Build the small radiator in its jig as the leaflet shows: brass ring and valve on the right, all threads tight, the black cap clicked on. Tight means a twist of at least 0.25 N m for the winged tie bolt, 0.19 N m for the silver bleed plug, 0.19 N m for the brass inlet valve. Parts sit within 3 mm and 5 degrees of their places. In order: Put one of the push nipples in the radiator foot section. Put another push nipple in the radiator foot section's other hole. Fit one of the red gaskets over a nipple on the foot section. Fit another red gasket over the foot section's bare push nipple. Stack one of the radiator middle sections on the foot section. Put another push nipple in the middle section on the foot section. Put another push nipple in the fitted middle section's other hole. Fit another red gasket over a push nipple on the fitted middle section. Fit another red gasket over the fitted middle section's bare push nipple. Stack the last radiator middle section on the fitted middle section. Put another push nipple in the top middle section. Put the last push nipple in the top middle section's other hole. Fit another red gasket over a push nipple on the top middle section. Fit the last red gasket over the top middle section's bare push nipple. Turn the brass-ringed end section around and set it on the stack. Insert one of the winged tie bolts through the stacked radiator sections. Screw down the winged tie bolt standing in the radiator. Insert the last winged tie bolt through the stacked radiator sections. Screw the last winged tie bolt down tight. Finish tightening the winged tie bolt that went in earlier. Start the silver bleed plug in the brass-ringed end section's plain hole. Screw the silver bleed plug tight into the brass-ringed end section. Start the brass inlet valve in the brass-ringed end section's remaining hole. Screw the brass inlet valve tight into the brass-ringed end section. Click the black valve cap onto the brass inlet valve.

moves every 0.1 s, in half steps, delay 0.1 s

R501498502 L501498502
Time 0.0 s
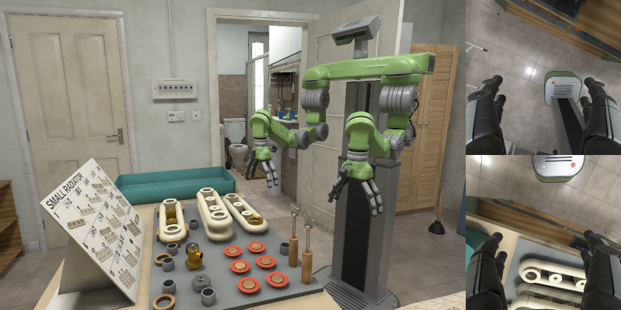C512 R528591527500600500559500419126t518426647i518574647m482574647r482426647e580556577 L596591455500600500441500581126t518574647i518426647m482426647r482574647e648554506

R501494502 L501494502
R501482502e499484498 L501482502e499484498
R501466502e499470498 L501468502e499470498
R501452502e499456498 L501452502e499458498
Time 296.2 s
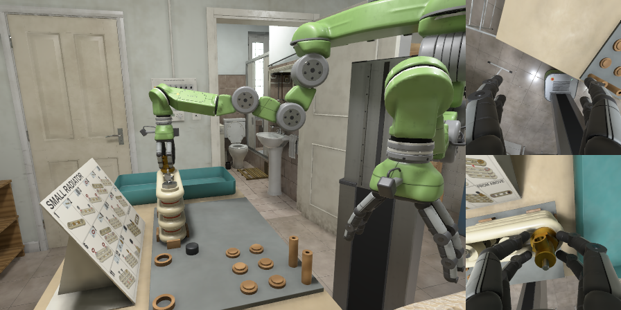C512 R434565504500600500483500599041t519471647i518529646m482529646r482472646e512506499 L565565349500600500437500577126t518574647i518426647m482426647r482574647e614530402

R504498499500462500500t500505500i500492500m500492500r500507500
R504500499t500505500i500494500m500490500r500509500
R503500500t500505500i500495500m500496500r500504500
Rt500505500i500495500m500501500r500504500e497544500
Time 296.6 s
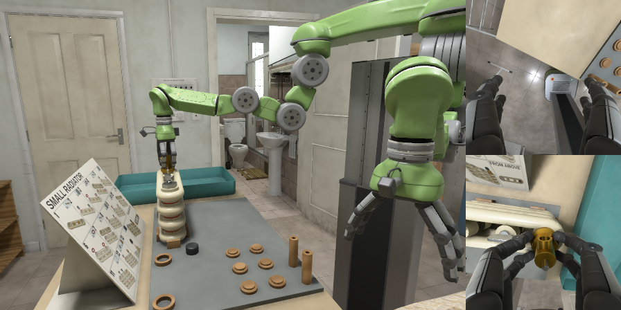C512 R435565504500600500460500592031t519476647i518523646m482523646r482479646e512506499 L565565349500600500437500577126t518574647i518426647m482426647r482574647e614530402

Rt500503499i500495499m500495499r500503499e497544500
R503498498501504502500t500509496i500486495m500484495r500513495
R503498498501524502500t500515494i500476490m500474490r500523491
R503498498500550500500i500477490r500522491
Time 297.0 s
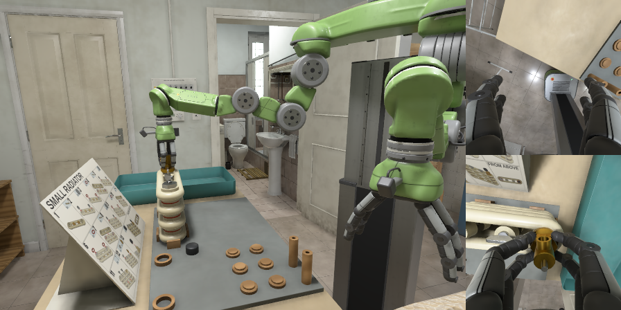C512 R434565504500600501466499594020t519483645i518519646m482520646r482482645e512507499 L565565349500600500437500577126t518574647i518426647m482426647r482574647e614530402

R503496498500580500500m500476490
R505496497500604500500t499511495i500479491m500477490
R505496497500614500500i500480491m500479491r500519492
R505496497500618500500t499510496i500481492m500479492r500518493
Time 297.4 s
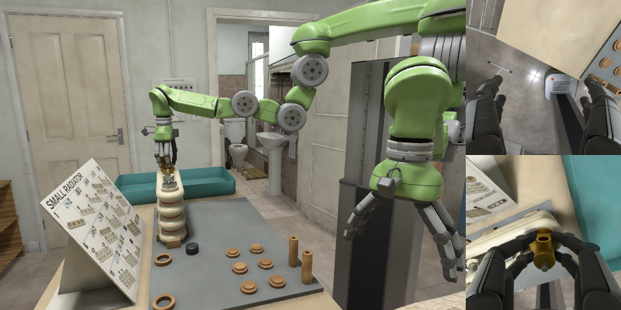C512 R434565504500600500532499595020t519483645i518519646m482520646r482482645e511511499 L565565349500600500437500577126t518574647i518426647m482426647r482574647e614530402

R505496497500618500500t500509496m500480492
R505496497501618502500t500510496m500479492
R507496495501618502500
R505496494500618500500
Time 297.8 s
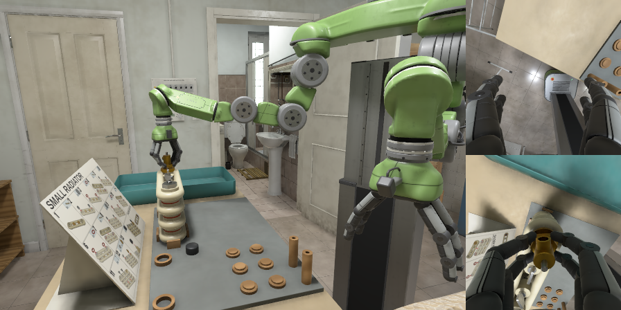C512 R434565504500600501592500540020t519483645i518519645m482519646r482482645e510516499 L565565349500600500437500577126t518574647i518426647m482426647r482574647e614530402

R504498495498618501500
R504496495500616500500
R505496494500616500500
R503498493500618500500
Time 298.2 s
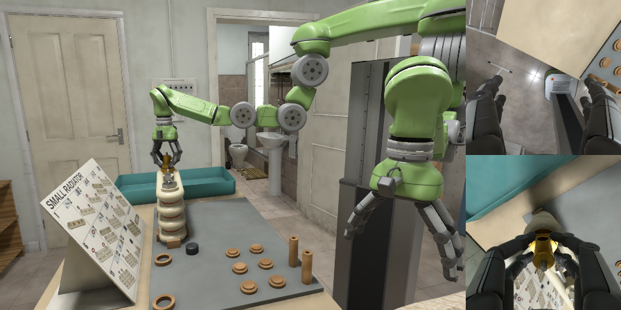C512 R434565505500600500595500468020t519482645i518518645m482519646r482482645e510519499 L565565349500600500437500577126t518574647i518426647m482426647r482574647e614530402

R503498493500618500500
R503498493500618500500
R503498493500618500500
R501498494500616500500i500483493m500481492r500521491e496506501
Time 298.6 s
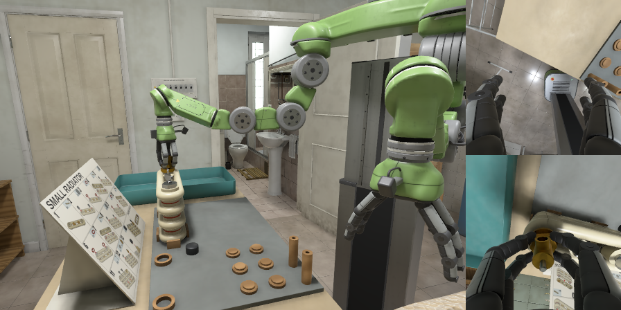C512 R435565504500600500530500405020t519482645i518518645m482518646r482481645e508525499 L565565349500600500437500577126t518574647i518426647m482426647r482574647e614530401

R502498496500616500500e497496500
R502498496498618501500t499512495i500483493e500496500
R502498496498618501500
R502498496498618501500e496506501
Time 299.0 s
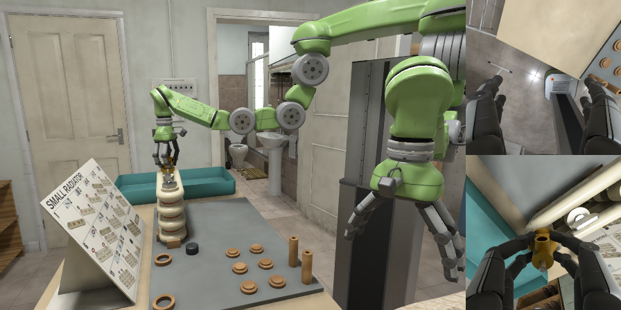C512 R435565504500600500459500409020t519482645i518517645m482518646r482481645e508525499 L565565349500600500437500577126t518574647i518426647m482426647r482574647e614530401

R502498496500616500500t500513495i500482493m500480492r500522491e496500501
R502498496500618500500e497498500
R502498496498618501500e498500501
R503498498498618501500e498502501
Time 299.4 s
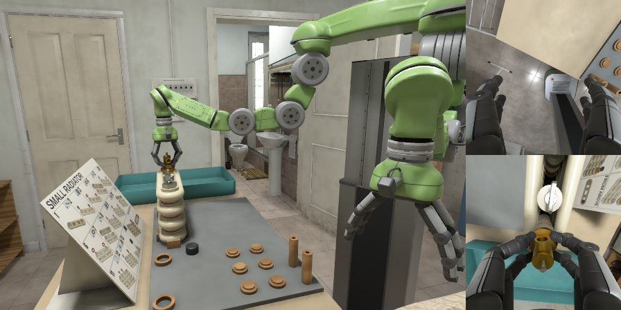C512 R434565504500600500405500470020t519482645i518517645m482518646r482481645e508526499 L565565349500600500437500577126t518574647i518426647m482426647r482574647e614530402

R503498498500616500500e498502501
R503498498500616500500
R505498497500618500500e497510500
R505498497500614503500
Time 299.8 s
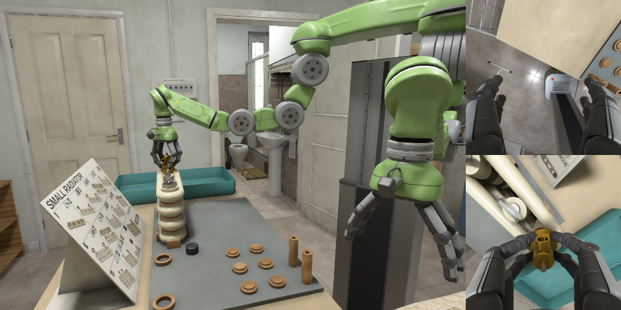C512 R434566504500600500413500550020t519482645i518518645m482519646r482481645e508526499 L565565349500600500437500577126t518574647i518426647m482426647r482574647e614530402

R505498497501594502500t499511496i500483493m500480492r500521491
R505498497500570500500r500519492
R505498497500540500500
hold
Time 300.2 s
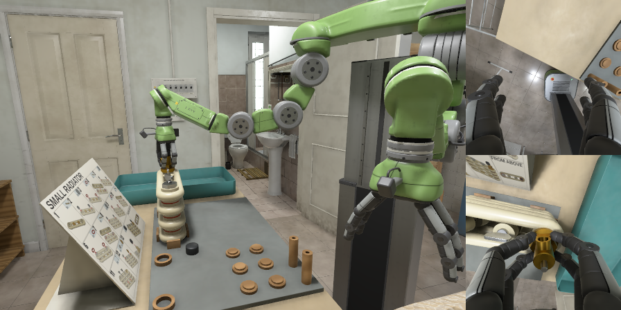C512 R434566504500600501458500591020t519483645i518518646m482519646r482482645e507529499 L565565349500600500437500577126t518574647i518426647m482426647r482574647e614530402

hold
Rt500510496i500483493m500481492
Rt500507498i500487496m500485495r500514495
R505496497t500502500i500496499m500495499r500505499
Rt500499500i500501500m500501500r500499500
R503496498t500499500r500499500
R503496498498496501500t500498500i500501500m500501500r500498500
R504496499498476501500t500497500i500501500m500501500r500498500
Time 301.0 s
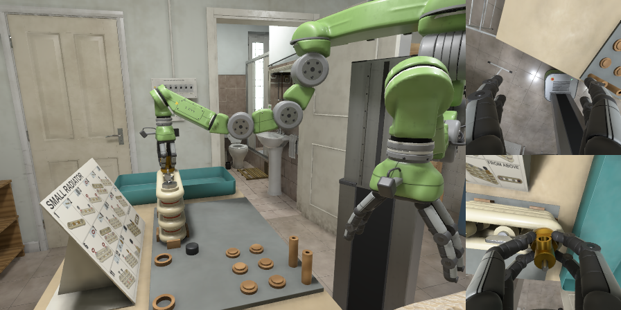C512 R434565504500600501460499592024t519481645i518521646m482522646r482481646e507529499 L565565349500600500437500577126t518574647i518426647m482426647r482574647e614530402

R504496499500450500500t500494500i500505500m500505500r500494500
R503498500500420500500t500493501i500507500m500506500r500493501
R503498500500398500500i500507500
R503498500500386500500t500496501i500503500m500502500r500496501
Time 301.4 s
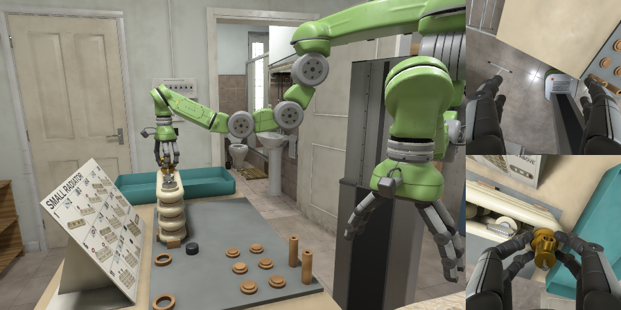C512 R434565504500600500432500574034t519476646i518526646m482526647r482476646e508528499 L565565349500600500437500577126t518574647i518426647m482426647r482574647e614530402

R503496500500384500500
R504498499500384500500
R504498499500384500500
R502498499500384500500
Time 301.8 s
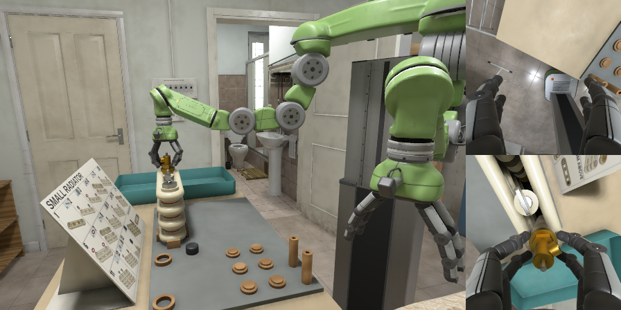C512 R434565504500600500400500500042t519472647i518529647m482528647r482472647e509525499 L565565349500600500437500577126t518574647i518426647m482426647r482574647e614530402

R502498499500384500500
R504498499500384500500
R504498499500384500500
R503496500500384500500
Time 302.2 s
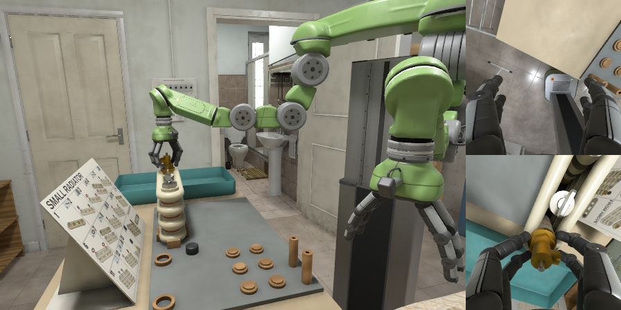C512 R434565504500600500433500426042t519472647i518529647m482528647r482472647e509521499 L565565349500600500437500577126t518574647i518426647m482426647r482574647e614530402

R503496500500384500500
R503496500500384500500
R504498499500384500500
R504498499498384501500
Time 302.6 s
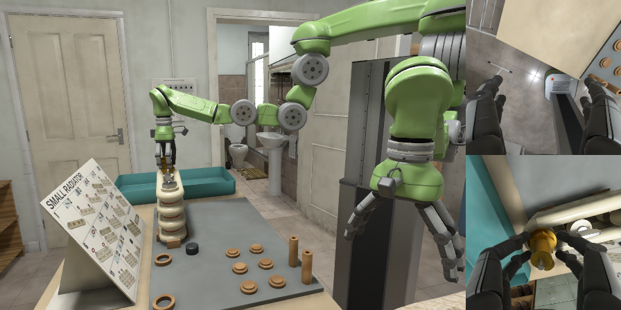C512 R434565504501600500520500402042t519472647i518529647m482528647r482472647e510516499 L565565349500600500437500577126t518574647i518426647m482426647r482574647e614530402

R504498499498384501500
R503498500500384500500
R503498500500386500500e498494497
R503496498500386500500
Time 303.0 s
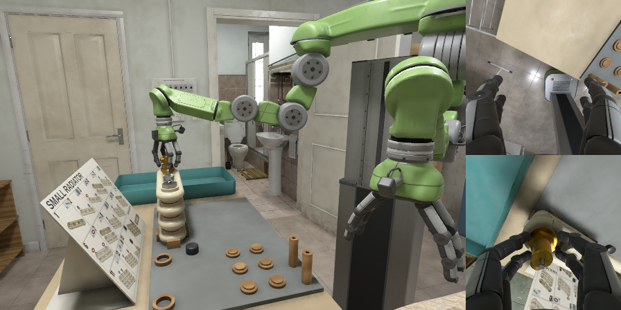C512 R434565504500600500581499441042t519472647i518529647m482528647r482472647e511513499 L565565349500600500437500577126t518574647i518426647m482426647r482574647e614530402

R504498499500384500500e499506498 Le499498498
R503496500501384502500e499506498
R503498500500384500500e500504500
R503496500498384501500e499500498
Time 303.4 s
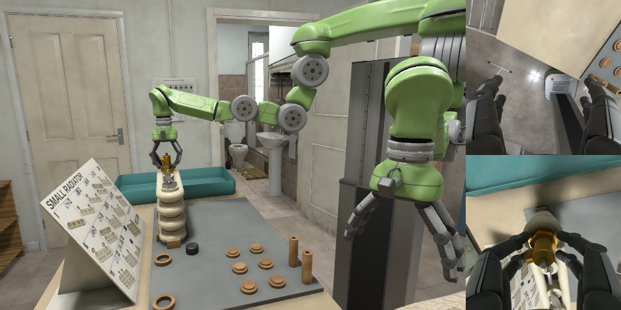C512 R435565504501600500598499519042t519472647i518529647m482528647r482472647e511514499 L565565349500600500437500577126t518574647i518426647m482426647r482574647e614530402

R504498499498384501500e500500500
R503498500500384500500e500500500
R503498500500384500500e499500498
R504498499500384500500e500498500
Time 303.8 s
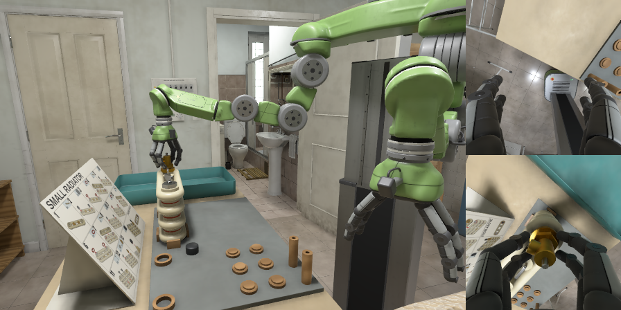C512 R434565504500600500552500586042t519472647i518529647m482528647r482472647e511513499 L565565349500600500437500577126t518574647i518426647m482426647r482574647e614530402

R504498499500386500500
R504498499500406500500e500500500 Le499498498
R503498500498430501500t500503500i500497500m500497500r500503500
R503498500498462501500t500505500i500492500m500495500r500505500
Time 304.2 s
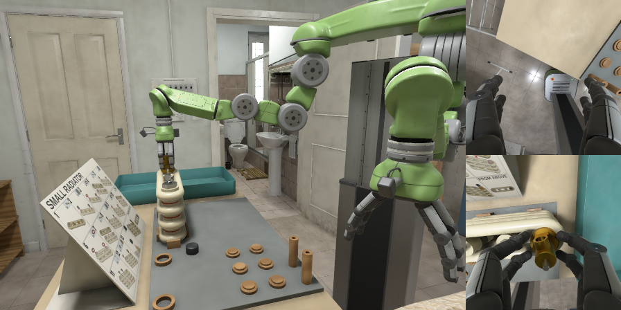C512 R435565504500600501476500597042t519472647i518529647m482528647r482472647e511512499 L565565349500600500437500577126t518574647i518426647m482426647r482574647e614530402

R503498500500486500500t500505500i500494500m500495500r500505500
R503500500t500505500i500495500m500495500r500505500
Rt500505500i500495500m500495500r500505500
Rt500502499i500497499m500497499r500503499
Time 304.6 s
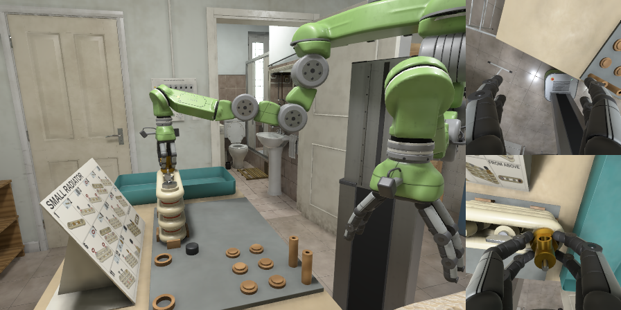C512 R434565504500600500460500592029t519477647i518523647m482523647r482477647e511513499 L565565349500600500437500577126t518574647i518426647m482426647r482574647e614529402

R504498499500504500500t500507497i500488496m500487496r500512496
R503498498500524500500t500513494i500479491m500478491r500520491
R503498498500550500500t500513495i500479491m500478491r500521491
R505496497501582502500t499513495i500478491m500477490r500521491
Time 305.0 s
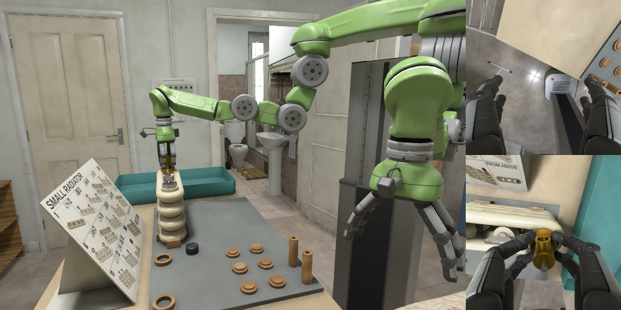C512 R434566504500600500466500594021t519482645i518519645m482520646r482482645e511513499 L565565349500600500437500577126t518574647i518426647m482426647r482574647e614530402

R505496497501604502500t499513495i500478491m500477490r500522491
R505496497500614500500r500521491
R505496497498618501500t500513495
R505496497500618500500r500520492
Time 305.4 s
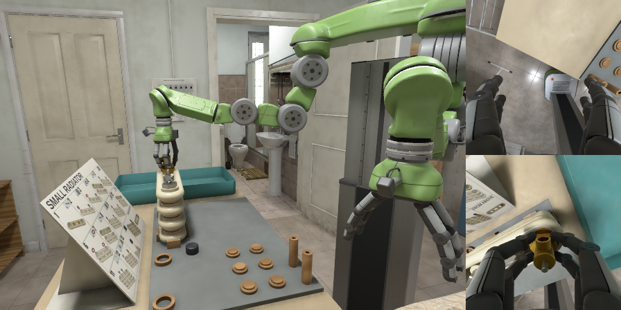C512 R434566504500600501531499595020t519483645i518519645m482520646r482483645e510517499 L565565349500600500437500577126t518574647i518426647m482426647r482574647e614530402

R505496497500618500500
R505496497500618500500t499512495i500479491m500478491
R505496497500618500500
R504496495500618500500i500480492m500479492r500519492
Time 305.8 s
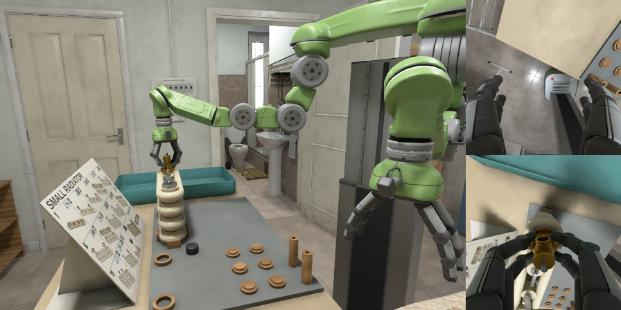C512 R434566504500600500592500540020t519483645i518518645m482520645r482482645e509521499 L565565349500600500437500577126t518574647i518426647m482426647r482574647e614530402

R505496494500618500500
R505496494500618500500
R503496493500618500500e496504498
R503496493500618500500
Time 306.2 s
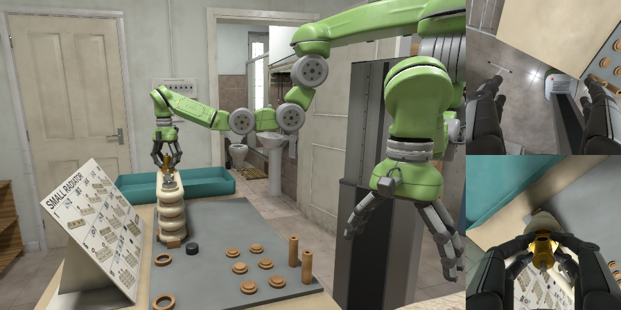C512 R434566504500600500591500459020t519482645i518518645m482519645r482482645e508526500 L565565349500600500437500577126t518574647i518426647m482426647r482574647e614530402

R503496493500618500500e496500501
R501496494500618500500e496498501
R502496496500618500500t500514495r500521491e499496498
R502496496500618500500e499498498
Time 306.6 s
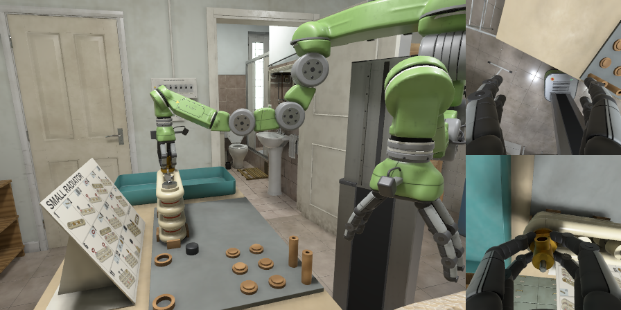C512 R435566504500600500520500402020t519482645i518518645m482519645r482482645e508526499 L565565349500600500437500577126t518574647i518426647m482426647r482574647e614529402

R502498496500618500500e498500501
R502498496498616501500
R502496496498616501500e497504500
R502498496500618500500t499513495i500482493m500482493r500520492e499498498
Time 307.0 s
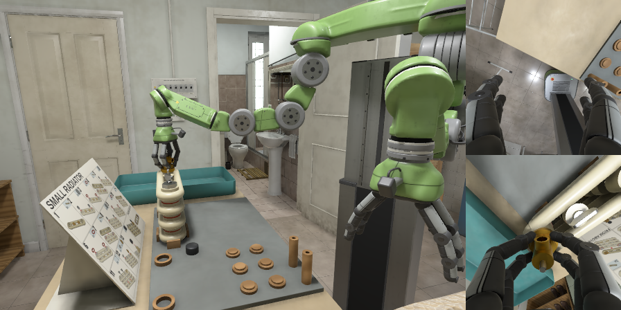C512 R435566504500600500441500419020t519482645i518517645m482519645r482481645e508527500 L565565349500600500437500577126t518574647i518426647m482426647r482574647e614529402

R502498496500618500500e500494497 Le499502498
R502498496500618500500i500483493
R502498496500618500500r500519492
R503498498501618502500t500512495
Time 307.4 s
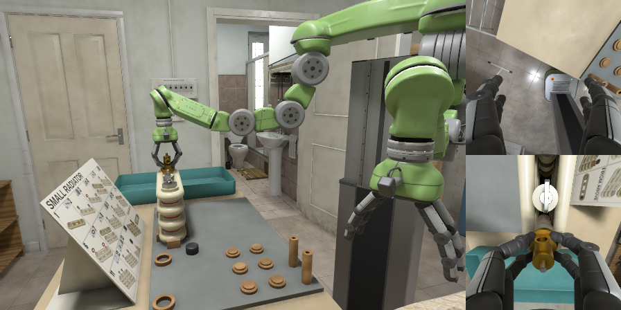C512 R434566504500600500401500489020t519482645i518518645m482519646r482481645e507527499 L565565349500600500437500577126t518574647i518426647m482426647r482574647e614530402

R503498498501618502500
R503498498498618501500
R505498497498614501500
R505498497500596500500t500513495i500482493m500481492r500520492
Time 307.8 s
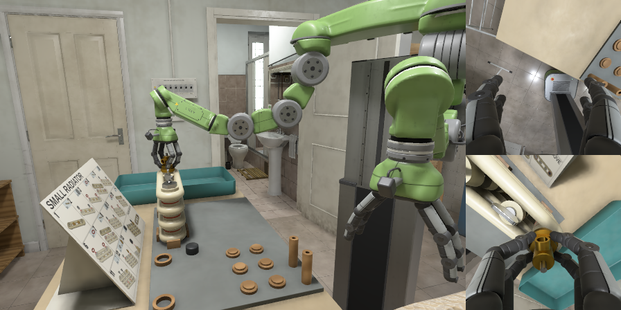C512 R434566504500600500426500567020t519482645i518518645m482519646r482482645e507531500 L565565349500600500437500577126t518574647i518426647m482426647r482574647e614530402

R505498497500570500500
R505498497500540500500
hold
hold
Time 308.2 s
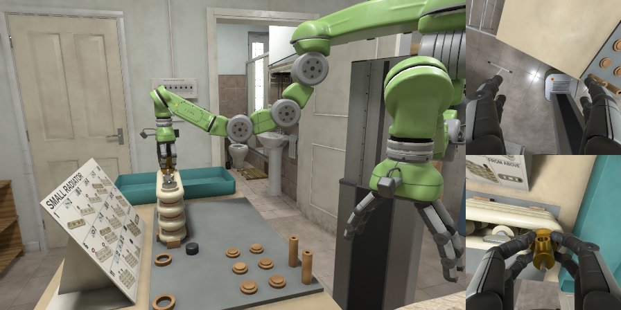C512 R434566504500600501460500592020t519482645i518518645m482519646r482482645e506532499 L565565349500600500437500577126t518574647i518426647m482426647r482574647e614530402

hold
R505496497t500506498i500490497m500490497r500510497
Rt500501500i500499500m500499500r500501500
Rt500499500i500501500m500501500r500499500
R503496498500496500500t500498500i500501500m500501500r500498500
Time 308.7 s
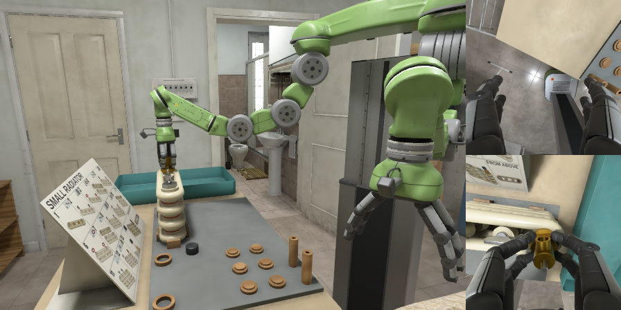C512 R434566504500600500461500592022t519482645i518520646m482521646r482481646e506531499 L565565349500600500437500577126t518574647i518426647m482426647r482574647e614530402

R503496498500478500500t500498500i500501500m500501500r500498500
R504498499500454500500t500497500i500501500m500502500r500497500
R504498499500424500500t500494500i500506499m500506499r500494500
R503498500500402500500t499493501i500507500m500506500r500493501
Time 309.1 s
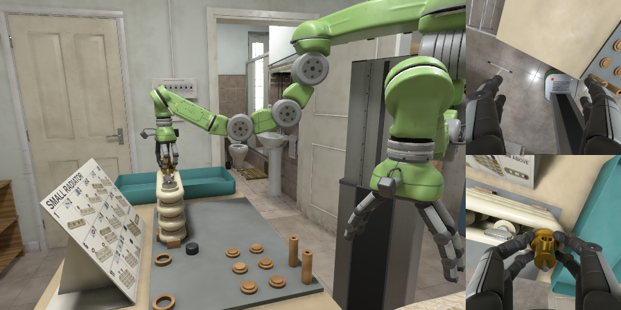C512 R434566504500600501441500581029t519479645i518523646m482524646r482478646e507531499 L565565349500600500437500577126t518574647i518426647m482426647r482574647e614530402

R503498500500394500500i500506500
R503496500500392500500i500503501m500501501
R503496500498392501500t500498500i500500501
R504498499500392500500t500499500i500499500r500499500
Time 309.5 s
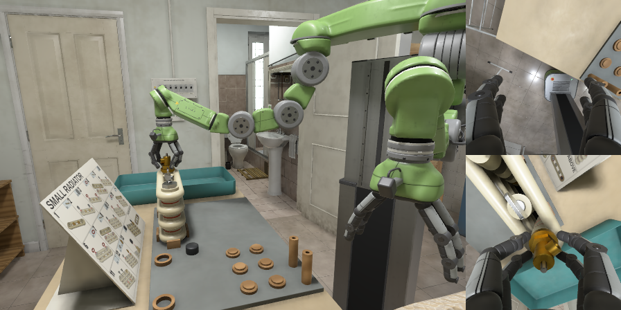C512 R434566504500600500402500517041t518473646i518530647m482529647r482472647e508528499 L565565349500600500437500577126t518574647i518426647m482426647r482574647e614530402

R504498499500392500500
R503496500500392500500
R503498500500392500500
R503498500500392500500
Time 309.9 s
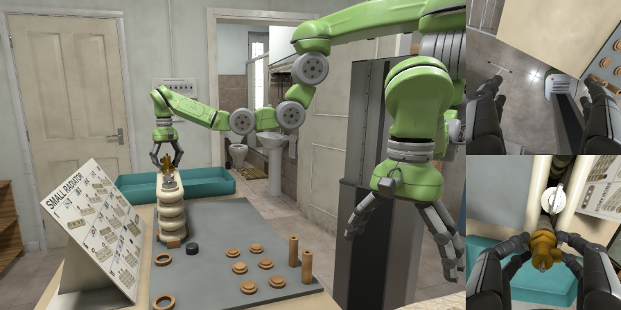C512 R434566504500600500424500436041t518472646i518528647m482528647r482472647e509524499 L565565349500600500437500577126t518574647i518426647m482426647r482574647e614530402

R503498498500392500500
R504496499500392500500
R504498499500390500500
R503498500500394500500
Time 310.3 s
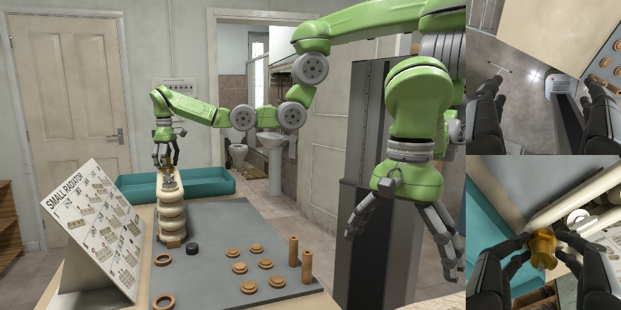C512 R434566504500600500482500402041t518472646i518528647m482528647r482472647e509522499 L565565349500600500437500577126t518574647i518426647m482426647r482574647e614530402

R503498500500414500500
R503496500500436500500t500502500i500497500m500497500r500503500
R503498500500464500500t500508500i500495500m500495500r500505500
R502498499t500504500m500495500r500505500
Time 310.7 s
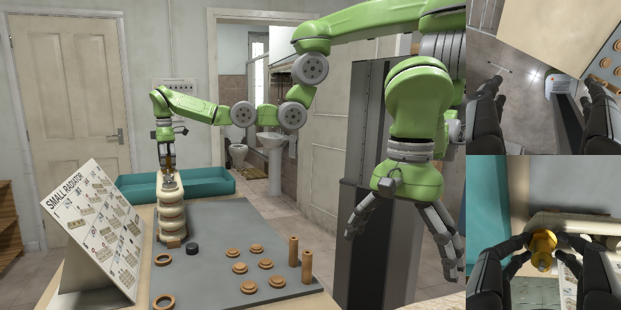C512 R434566504501600500538500407038t518473646i518527646m482527647r482473647e510519499 L565565349500600500437500577126t518574647i518426647m482426647r482574647e614530402

Rt500504500i500495500m500495500r500505500
R504498499t500499500i500495500m500495500r500505500
Ri500495500m500496500r500501500
R504500499500504500500t500506498i500492497m500492497r500509497
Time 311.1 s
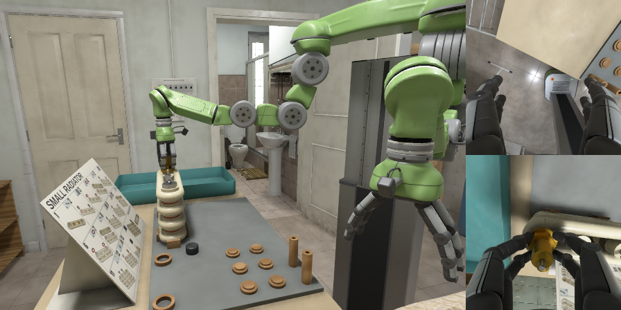C512 R434566504500600500540500408030t518476647i518522647m482521647r482476647e510518499 L565565349500600500437500577126t518574647i518426647m482426647r482574647e614530402

R504500499500520500500t500515495i500481492m500481492r500521492
R503500500500544500500t500522491i500470486m500470485r500533485
R503498500500572500500t500523490i500467484m500467483r500536482
R503498500500594500500r500537482
